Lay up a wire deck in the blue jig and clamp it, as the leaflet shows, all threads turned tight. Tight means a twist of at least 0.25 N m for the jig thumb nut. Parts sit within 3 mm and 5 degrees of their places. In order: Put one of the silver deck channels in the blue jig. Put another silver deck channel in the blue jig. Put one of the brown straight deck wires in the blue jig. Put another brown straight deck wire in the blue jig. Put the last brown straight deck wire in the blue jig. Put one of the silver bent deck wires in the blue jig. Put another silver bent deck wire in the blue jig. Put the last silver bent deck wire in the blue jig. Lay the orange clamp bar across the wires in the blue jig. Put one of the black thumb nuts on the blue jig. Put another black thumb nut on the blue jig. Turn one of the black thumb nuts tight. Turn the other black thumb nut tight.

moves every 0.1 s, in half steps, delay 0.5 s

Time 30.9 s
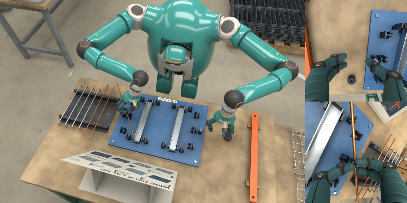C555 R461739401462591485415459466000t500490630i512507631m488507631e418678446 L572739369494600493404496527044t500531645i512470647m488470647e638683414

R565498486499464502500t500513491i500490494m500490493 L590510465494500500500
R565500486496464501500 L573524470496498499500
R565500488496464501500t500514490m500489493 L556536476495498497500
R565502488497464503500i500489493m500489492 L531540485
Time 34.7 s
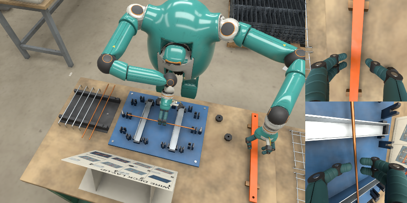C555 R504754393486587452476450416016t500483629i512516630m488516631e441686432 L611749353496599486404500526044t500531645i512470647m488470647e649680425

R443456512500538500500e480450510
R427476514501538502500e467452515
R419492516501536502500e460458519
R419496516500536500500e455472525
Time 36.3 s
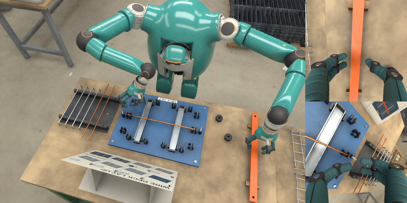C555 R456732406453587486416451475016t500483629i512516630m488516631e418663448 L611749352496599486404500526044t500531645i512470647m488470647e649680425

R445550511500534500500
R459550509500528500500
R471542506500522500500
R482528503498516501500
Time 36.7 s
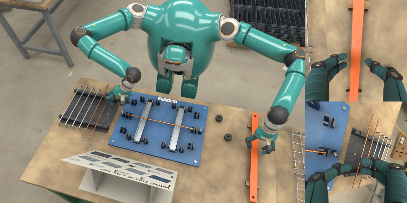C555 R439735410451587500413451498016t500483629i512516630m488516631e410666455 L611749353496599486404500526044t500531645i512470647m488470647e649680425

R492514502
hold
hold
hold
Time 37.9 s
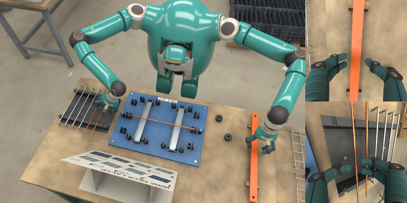C555 R426751413453587514416451523016t500483629i512516630m488516631e407674458 L611749353496599486404500526044t500531645i512470647m488470647e649680425

R496504501m500495500
Rt500504500i500495500m500495500
R500502500i500495500m500495500
Rt500503500i500495500m500495500
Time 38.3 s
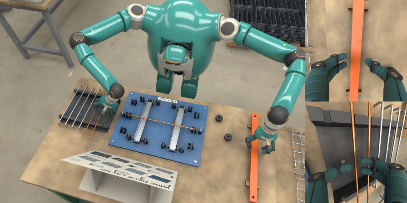C555 R424755414453587514416451523016t500483629i512516630m488516631e406676459 L611749353496599486404500526044t500531645i512470647m488470647e649680425

Rt500504500i500495500m500495500
Rt500502499i500498499m500498499
Rt500508494i500493495m500493495
R500500500t500511491i500491493m500490492
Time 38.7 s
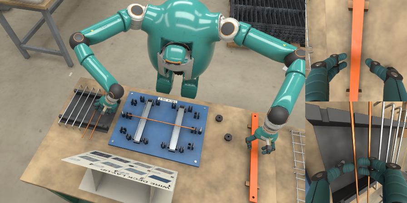C555 R423756414453587514416451523005t500488629i512510631m488510631e406676459 L611749353496599486404500526044t500531645i512470647m488470647e649680425

R500496500t500508494i500493495m500493495
R500486500t500509494i500492496m500491496
R500472500500498500500t500510494i500491496
R501460498500496500500t500510493i500491495m500491495
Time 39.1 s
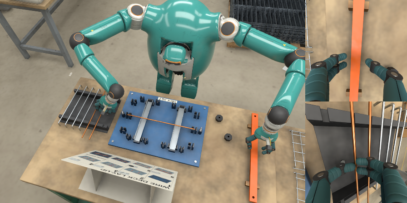C555 R423756414453587513416451523000t500490629i512507631m488507631e406676459 L611749353496599486404500526044t500531645i512470647m488470647e649680425

R511450495502486499500e501466502
R523444487502472501500t500512492i500490494m500490494
R542452478501466502500
R554468471500464500500
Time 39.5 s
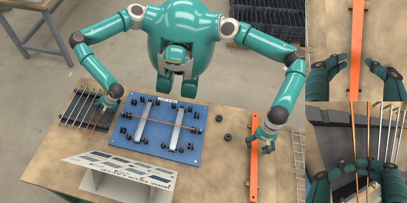C555 R423753414453587513416451523000t500490629i512507630m488507631e406674460 L611749353496599486404500526044t500531645i512470647m488470647e649680425

R561482465500464500500t500513491i500489493m500489493
R565492463500464500500
R565498463500464500500
R565500463500462500500t500514489i500488492m500488492
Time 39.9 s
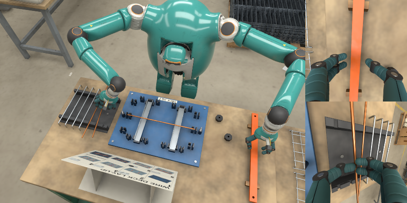C555 R428742411451587505413451508000t500490629i512507631m488506631e407668459 L611749353496599486404500526044t500531645i512470647m488470647e649680425

R565498463499464498500
R565498463499464498500
R564500462500464500500t500515488i500487491m500487491
R564500462500464500500
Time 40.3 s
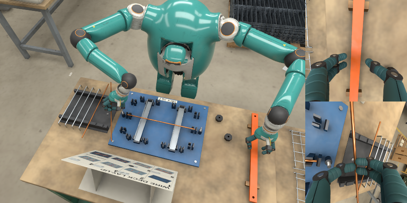C555 R440740404451587494414451487000t500491629i512507631m488506631e411667454 L611749352496599486404500526044t500531645i512470647m488470647e649680425

R565500463500464500500
R563500464498462499500
R563500464498462499500
R563500464500464500500
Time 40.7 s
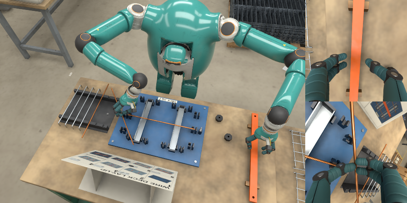C555 R454740396455587480420451464000t500491629i512507631m488506631e418668447 L611749353496599486404500526044t500531645i512470647m488470647e649680425

R565500463500464500500
R564500462500464500500
R562502462500464500500
R561506465499464498500
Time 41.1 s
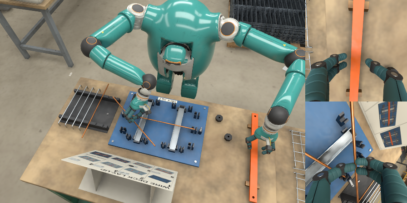C555 R469740387464587467435451442000t500491629i512507631m488506631e427669440 L611749353496599486404500526044t500531645i512470647m488470647e649680425

R557514466499464498500
R552524469500466500500
R534530480498472501500
R516530491498478499500
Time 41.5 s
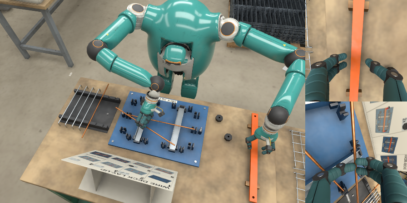C555 R483740378474587459453451426000t500491629i512507631m488506631e435670435 L611749353496599486404500526044t500531645i512470647m488470647e649680425

R506520498499488498500
R500508500
R500502500
R500502500500500500500
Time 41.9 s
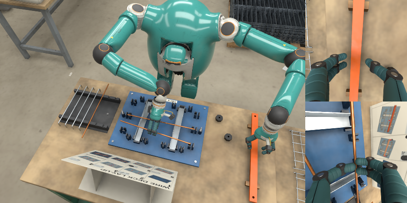C555 R494745372485587454472451417000t500491629i512507631m488506631e440673433 L611749352496599486404500526044t500531645i512470647m488470647e649680425

R500500500
hold
hold
R499510502
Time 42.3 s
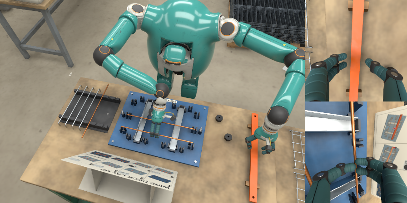C555 R495748371488587453476451416000t500491629i512507631m488506631e439675433 L611749353496599486404500526044t500531645i512470647m488470647e649680425

R499520502
R499522502
R500518500
R500516500
R500514500
R500510500
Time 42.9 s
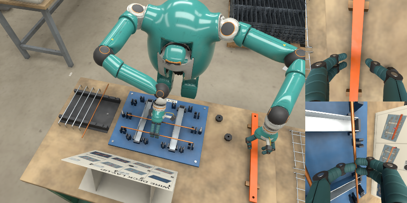C555 R495748371488587452476451416000t500491629i512507631m488506631e439675433 L611749353496599486404500526044t500531645i512470647m488470647e649680425

R500510500t500512491i500489493m500490494
R500508500t500504497i500496498m500496498
R501506502t500499500i500501500m500501500
Rt500498500i500502500m500502500
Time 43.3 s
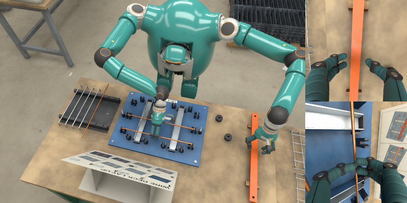C555 R495753372488587453476451416000t500491629i512507631m488506631e439678433 L611749353496599486404500526044t500531645i512470647m488470647e649680425

Rt500497500i500504500m500504500
Rt500495500i500505500m500505500
Rt500494500i500508500m500508500
hold
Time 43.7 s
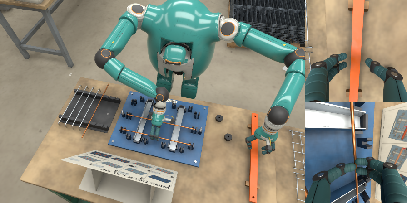C555 R495755372488587453476451416000t500490629i512507631m488506631e440679433 L611749353496599486404500526044t500531645i512470647m488470647e649680425

hold
R500498500
R502484506501504502500
R504466513501512502500
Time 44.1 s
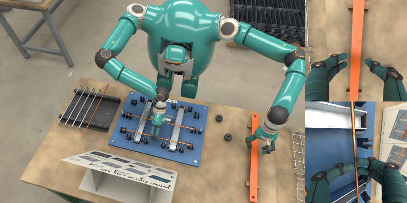C555 R495755372488587453476451416007t500486629i512511631m488511631e440679433 L611749353496599486404500526044t500531645i512470647m488470647e649680425

R506446515500520500500
R500436515500528500500
R479442520500534500500e501458502
R454456529500536500500
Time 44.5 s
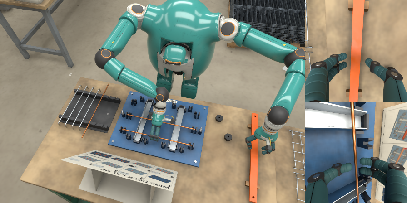C555 R495755372488587453476451416016t500483629i512516631m488516631e440679433 L611749353496599486404500526044t500531645i512470647m488470647e649680425

R437472536500536500500
R430486538500536500500
R428494539500536500500
R428498539502538501500
